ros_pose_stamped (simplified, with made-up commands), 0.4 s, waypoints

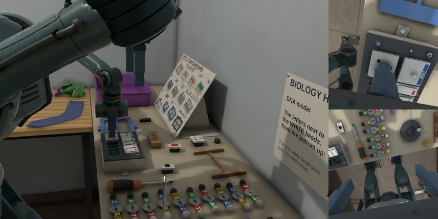R 348 -51 389, 0 0 -100, 0 -100 0, 110. L 325 325 71, -1 0 -100, 100 0 -1, 0. Base. Camera 244 -726 562, 24 91 -35, 97 -24 4
right_pose: {position: {x: 0.3479, y: -0.0511, z: 0.3892}, orientation: {x: -1.000, y: 0.000, z: -0.001, w: 0.001}}
right_gripper: {position: 0.1100}
left_pose: {position: {x: 0.3249, y: 0.3248, z: 0.0713}, orientation: {x: -0.708, y: -0.707, z: 0.003, w: 0.004}}
left_gripper: {position: 0.0000}
base: {forward: 0.0000, left: 0.0000, turn_left: 0.000}

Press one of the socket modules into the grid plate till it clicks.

right_pose: {position: {x: 0.3490, y: -0.0504, z: 0.3886}, orientation: {x: -1.000, y: 0.000, z: 0.000, w: 0.000}}
left_pose: {position: {x: 0.3250, y: 0.3247, z: 0.0576}, orientation: {x: -0.707, y: -0.707, z: 0.005, w: 0.004}}
left_gripper: {position: 0.0005}
base: {forward: -0.0001, left: 0.0000, turn_left: 0.000}
